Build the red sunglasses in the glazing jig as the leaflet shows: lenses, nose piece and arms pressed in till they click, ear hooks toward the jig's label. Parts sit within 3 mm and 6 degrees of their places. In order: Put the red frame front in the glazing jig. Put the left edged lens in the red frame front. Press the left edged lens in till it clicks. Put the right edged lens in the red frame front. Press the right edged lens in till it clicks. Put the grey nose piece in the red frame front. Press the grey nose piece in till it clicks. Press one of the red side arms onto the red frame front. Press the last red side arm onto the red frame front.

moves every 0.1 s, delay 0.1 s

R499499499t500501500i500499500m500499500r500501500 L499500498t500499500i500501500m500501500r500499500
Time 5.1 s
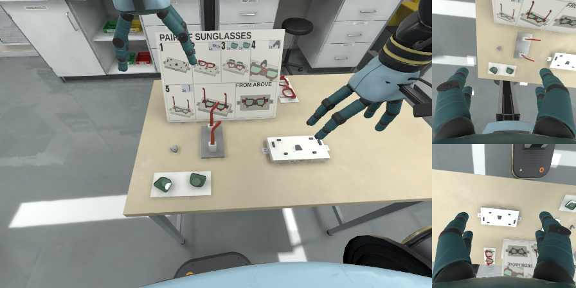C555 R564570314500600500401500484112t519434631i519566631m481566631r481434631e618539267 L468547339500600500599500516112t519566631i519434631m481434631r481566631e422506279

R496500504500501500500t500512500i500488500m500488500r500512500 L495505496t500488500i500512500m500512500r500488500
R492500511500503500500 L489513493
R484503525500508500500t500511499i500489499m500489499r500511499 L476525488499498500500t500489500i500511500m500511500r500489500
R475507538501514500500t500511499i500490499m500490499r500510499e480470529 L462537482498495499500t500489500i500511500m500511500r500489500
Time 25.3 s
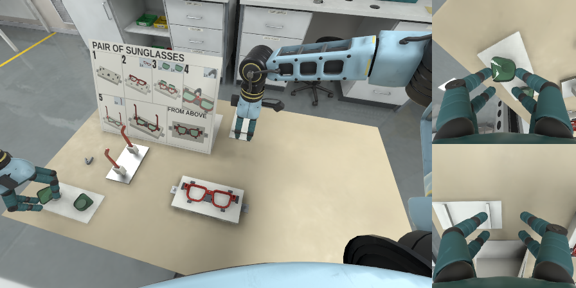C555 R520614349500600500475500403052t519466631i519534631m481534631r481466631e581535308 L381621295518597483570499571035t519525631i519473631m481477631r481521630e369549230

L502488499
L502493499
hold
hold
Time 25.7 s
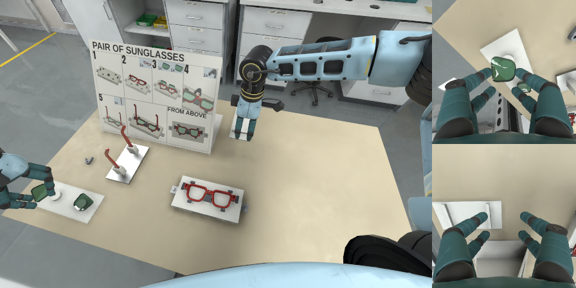C555 R520614349500600500475500403052t519466631i519534631m481534631r481466631e581535308 L381617295518597483570499571035t519525631i519473631m481478631r481521630e369549229

hold
L503490495500502500500
L507480490500506500500
L517470484500516500500
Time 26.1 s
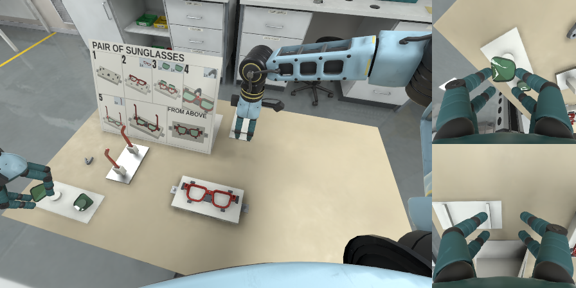C555 R521614349500600500475500403052t519466631i519534631m481534631r481466631e581535308 L381615294518597482571500570035t519525631i519473631m481478631r481521630e369549229

L529467481499527500500
L540469483499537500500
L547475487499542501500
L552482490499543500500
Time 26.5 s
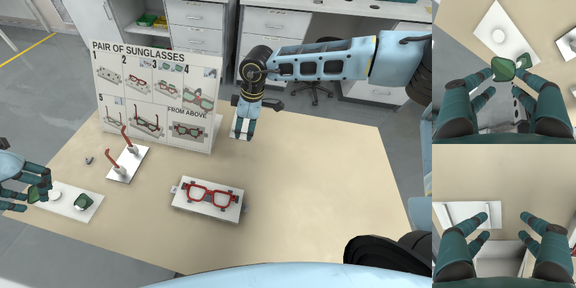C555 R521614349500600500475500403052t519466631i519534631m481534631r481466631e581535308 L391605289511597478590500544035t519525631i519473631m481478631r481521630e369549226

L555487492499544500500
L557491494499544500500
L558494495499544500500
L559497497499543499500
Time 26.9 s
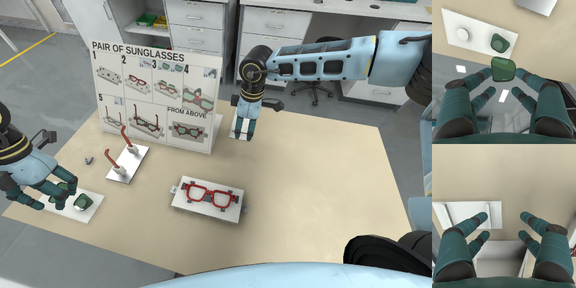C555 R520614349500600500475500403052t519466631i519534631m481534631r481466631e581535308 L409600287497597475600502493035t519525631i519473631m481478631r481521630e369545234

L560499498500543499500e516479552
L560502500500543499500
L560503500500543499500
L560505502499543499500
